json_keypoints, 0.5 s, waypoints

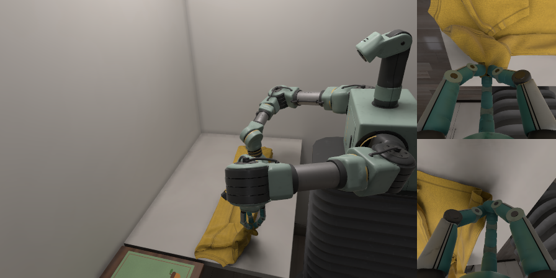R 404 -123 55, -20 5 -98, -95 24 21, 2, tips 0 -6 145, 10 -4 146, 7 7 141. L 395 168 106, -3 0 -100, 50 -87 -1, 1, tips 0 9 146, 9 -4 146, -6 -3 147. Base. Camera 242 904 871, 31 -82 -48, -95 -31 -10
{"right": {"points": [428.0, -128.9, 172.6, 414.5, -125.3, 52.9, 393.9, -120.1, 57.4], "thumb": [0.0, -6.5, 144.9], "index": [9.9, -3.6, 146.3], "middle": [7.1, 6.5, 141.2]}, "left": {"points": [398.6, 168.0, 225.7, 400.5, 158.4, 105.7, 389.9, 176.9, 105.9], "thumb": [0.0, 9.3, 146.0], "index": [8.7, -4.3, 145.9], "middle": [-6.4, -2.8, 146.8]}, "base": [0.0, 0.0, 0.000]}

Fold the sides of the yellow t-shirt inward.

{"right": {"points": [389.6, -122.4, 172.2, 412.9, -119.8, 50.9, 354.3, -122.1, 53.8], "thumb": [0.0, 19.6, 127.1], "index": [-27.1, -15.6, 117.3], "middle": [26.0, -15.0, 120.0]}, "left": {"points": [345.9, 172.3, 195.9, 365.5, 150.0, 75.9, 324.4, 192.6, 75.9], "thumb": [0.0, -18.8, 126.0], "index": [-25.9, 14.7, 114.0], "middle": [29.1, 16.3, 111.6]}, "base": [-0.1, 0.0, 0.000]}
